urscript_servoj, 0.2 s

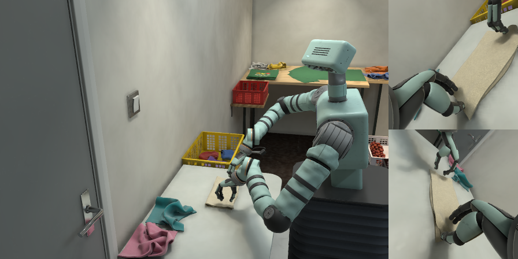R joints 53 59 -71 115 53 -47 46, 438 -123 152, 3 3 -100, 68 73 4, 30, tips 13 19 105, 17 61 105, 3 61 105. L joints 34 33 -49 117 39 -97 87, 443 85 153, 4 -2 -100, -99 15 -4, 26, tips 13 -20 104, 18 -59 105, 3 -59 105. Torso joints 243. Base. Camera 154 1423 997, 28 -89 -36, -96 -29 -3
servoj([0.9184, 1.0341, -1.2414, 2.0113, 0.9318, -0.8219, 0.7968]) # right
rq_move(161) # right
set_thumb([0.013, 0.019, 0.105]) # right
set_index([0.017, 0.061, 0.105]) # right
set_middle([0.003, 0.061, 0.105]) # right
servoj([0.5871, 0.5799, -0.8608, 2.0379, 0.6818, -1.6999, 1.5199]) # left
rq_move(173) # left
set_thumb([0.013, -0.020, 0.104]) # left
set_index([0.018, -0.059, 0.105]) # left
set_middle([0.003, -0.059, 0.105]) # left
set_torso([0.243])
set_base([0.000, 0.000, 0.0000])

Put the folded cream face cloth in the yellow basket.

servoj([0.9632, 1.0577, -1.2746, 1.9950, 1.0046, -0.7510, 0.6704]) # right
rq_move(144) # right
set_thumb([0.013, 0.016, 0.105]) # right
set_index([0.017, 0.063, 0.105]) # right
set_middle([0.003, 0.063, 0.105]) # right
servoj([0.6198, 0.6479, -0.8656, 2.0432, 0.7368, -1.5778, 1.3852]) # left
rq_move(143) # left
set_thumb([0.013, -0.015, 0.104]) # left
set_index([0.018, -0.064, 0.105]) # left
set_middle([0.003, -0.063, 0.105]) # left
set_base([0.000, 0.000, -0.0002])
